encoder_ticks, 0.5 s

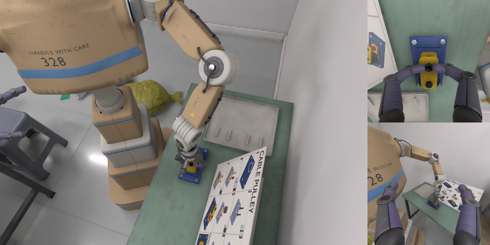R joints 37 47 -12 122 -60 39 160, 301 -116 522, -13 99 -7, 99 13 0, 126, tips 0 -74 146, 0 74 147. L joints 78 30 -130 88 -44 -9 -150, 347 289 54, 0 1 -100, -47 -88 -1, 13, tips 0 15 130, 0 -14 131. Torso joints 623. Base. Camera 735 254 993, -54 4 -84, 20 98 -8
2467,2586,1916,3432,1360,2497,3864,126,0,-74,146,0,74,147,2941,2390,572,3051,1544,1944,340,13,0,15,130,0,-14,131,623,0,0,2048

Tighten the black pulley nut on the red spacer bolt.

2467,2586,1915,3431,1359,2497,3863,126,0,-74,146,0,74,147,2863,2435,729,3028,1446,1902,905,21,0,19,130,0,-20,131,623,0,0,2048
